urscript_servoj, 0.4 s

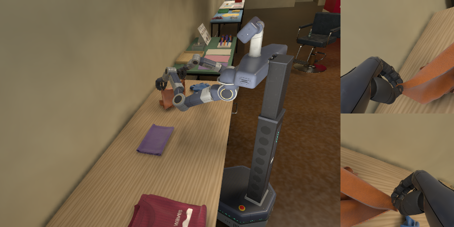R joints 22 65 -52 72 24 -76 36, 686 -164 1041, 15 -1 -99, 98 -10 15, 0, tips 17 45 122, 21 54 125, 4 55 125, -12 50 122, -27 52 109. L joints 16 70 -57 63 38 -65 24, 706 80 1041, 15 -3 -99, -96 21 -16, 0, tips 15 -41 122, 20 -56 125, 4 -55 125, -12 -51 122, -28 -53 109. Torso joints 620. Base. Camera -381 1224 1801, 57 -63 -54, -77 -63 -9
servoj([0.3880, 1.1272, -0.9137, 1.2635, 0.4144, -1.3314, 0.6310]) # right
rq_move(255) # right
set_thumb([0.017, 0.045, 0.122]) # right
set_index([0.021, 0.054, 0.125]) # right
set_middle([0.004, 0.055, 0.125]) # right
set_ring([-0.012, 0.050, 0.122]) # right
set_little([-0.027, 0.052, 0.109]) # right
servoj([0.2837, 1.2280, -1.0031, 1.0974, 0.6628, -1.1285, 0.4249]) # left
rq_move(255) # left
set_thumb([0.015, -0.041, 0.122]) # left
set_index([0.020, -0.056, 0.125]) # left
set_middle([0.004, -0.055, 0.125]) # left
set_ring([-0.012, -0.051, 0.122]) # left
set_little([-0.028, -0.053, 0.109]) # left
set_torso([0.620])
set_base([0.000, 0.000, 0.0000])

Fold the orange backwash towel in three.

servoj([0.3658, 1.2066, -0.8666, 1.2615, 0.4397, -1.3617, 0.6019]) # right
set_thumb([0.017, 0.057, 0.117]) # right
set_index([0.020, 0.046, 0.122]) # right
set_middle([0.004, 0.051, 0.123]) # right
servoj([0.2832, 1.2972, -0.9581, 1.1193, 0.6526, -1.1893, 0.4576]) # left
set_thumb([0.017, -0.055, 0.116]) # left
set_index([0.020, -0.045, 0.121]) # left
set_middle([0.005, -0.050, 0.123]) # left
set_ring([-0.012, -0.052, 0.122]) # left
set_base([0.000, 0.000, -0.0003])
